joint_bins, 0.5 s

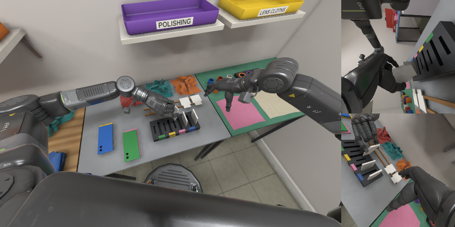R joints 69 55 -61 120 -106 67 -168, 436 -146 154, 0 0 -100, 65 76 0, 96, tips 15 -12 123, 21 106 124, 4 106 125, -13 107 122, -28 104 102. L joints 66 53 -79 110 134 -44 -129, 390 43 114, 39 -68 -63, 75 62 -20, 35, tips 15 -12 124, 15 -79 125, 6 -45 62, -10 -42 56, -22 -42 51. Torso joints 260. Base. Head 8 54. Camera 97 10 555, 52 8 -85, 14 -99 -1

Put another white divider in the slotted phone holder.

128 128 128 128 128 128 128 255 128 128 128 128 128 128 128 128 128 128 128 128 128 128 128 105 131 141 134 132 115 56 52 128 128 128 128 128 128 128 128 128 128 128 128 128 128 128 128 128 128 128 128 128
